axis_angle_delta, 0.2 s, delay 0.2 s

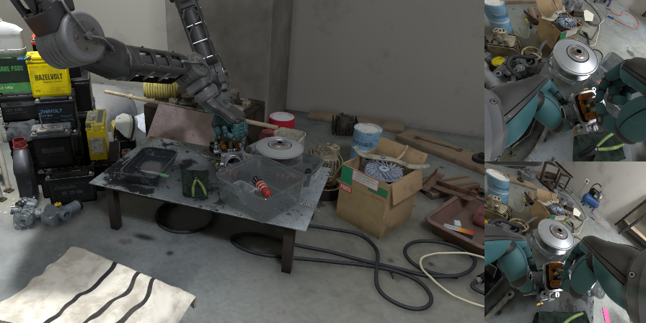R 484 15 100, 0 0 -100, 94 -34 1, 0, tips 18 38 107, 19 53 109, 7 44 74, -10 40 66. L 477 67 59, -28 -69 -66, -89 -8 46, 18, tips 15 -23 124, 15 -68 125, 7 -45 63, -10 -43 56. Base. Camera 459 -1126 639, 4 89 -46, 100 -4 2

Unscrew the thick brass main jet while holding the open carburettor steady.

right position: -0.3 0.1 -0.5; rotation: -0.47 0.88 -0.07 0.1; thumb: 0.0 0.5 -0.3; index: 0.0 -0.5 -0.3; middle: 0.0 0.0 -0.3; ring: 0.0 0.0 -0.4
left position: 0.0 -0.1 0.0; gripper: 0.3; thumb: 0.1 -1.0 -0.2; index: 0.1 0.8 -0.2; middle: 0.0 0.0 0.0; ring: 0.0 0.0 0.0
